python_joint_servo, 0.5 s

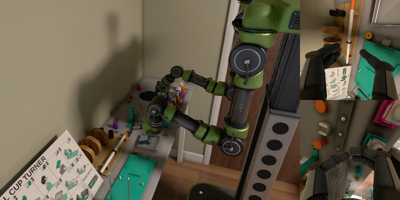R joints 5 -8 112 21 -63 151, 493 -218 880, 9 3 -100, -93 -36 -10, 2, tips 0 -10 129, 12 7 130, -12 11 131. L joints -3 -8 119 0 -106 3, 506 202 929, 71 0 -71, -71 0 -71, 47, tips 0 33 145, 12 -31 147, -12 -31 147. Torso joints 684. Base. Camera 157 1104 1751, 25 -81 -53, -95 -30 2
right.servo_j([0.091, -0.140, 1.957, 0.365, -1.100, 2.634])
right.gripper.move(0.002)
right.move_thumb(0.000, -0.010, 0.129)
right.move_index(0.012, 0.007, 0.130)
right.move_middle(-0.012, 0.011, 0.131)
left.servo_j([-0.059, -0.143, 2.083, -0.004, -1.848, 0.058])
left.gripper.move(0.047)
left.move_thumb(0.000, 0.033, 0.145)
left.move_index(0.012, -0.031, 0.147)
left.move_middle(-0.012, -0.031, 0.147)
torso.move(0.684)
base.move(0.000, 0.000, 0.000)

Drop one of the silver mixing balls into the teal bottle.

right.servo_j([0.153, -0.299, 2.136, 0.264, -1.087, 2.776])
right.gripper.move(0.000)
right.move_thumb(0.000, -0.009, 0.129)
right.move_middle(-0.012, 0.008, 0.129)
left.servo_j([-0.059, -0.141, 2.079, -0.005, -1.848, 0.058])
left.move_index(0.012, -0.032, 0.146)
left.move_middle(-0.012, -0.032, 0.146)
